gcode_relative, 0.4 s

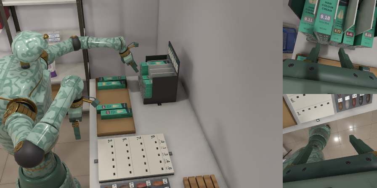R 302 -280 306, 0 0 -100, 0 -100 0, 110. L 617 390 161, 50 1 -86, 2 -100 0, 54. Base. Camera 439 -1199 1140, 11 80 -60, 99 -13 1

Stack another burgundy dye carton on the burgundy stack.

T2 G91 G1 X-73.2 Y-58.0 Z-25.4 A0.4 B1.9 C0.2 S53.5
